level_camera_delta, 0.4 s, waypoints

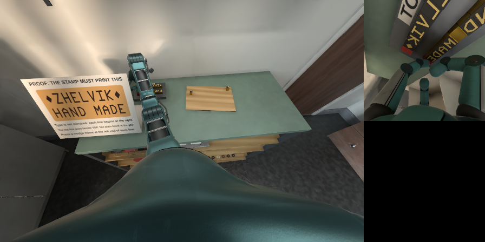R -273 550 543, -26 96 -8, 19 -3 -98, 12, tips 0 4 150, 17 10 112, -17 10 113. Base. Camera 600, 0 86 51, 100 0 0

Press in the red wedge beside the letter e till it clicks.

R500517497498500499499t500494504i500500500m500500501 B500500500
